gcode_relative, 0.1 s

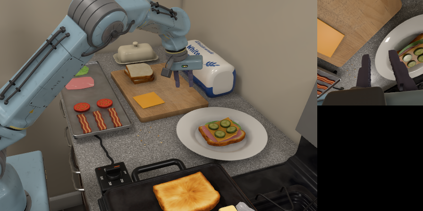R 631 190 112, 14 -4 -99, 86 -49 14, 30. Base. Camera 226 -695 626, 30 80 -52, 94 -35 1

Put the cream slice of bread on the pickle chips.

G91 G1 X-9.8 Y21.1 Z1.4 A-0.1 B-1.4 C2.0 S30.5
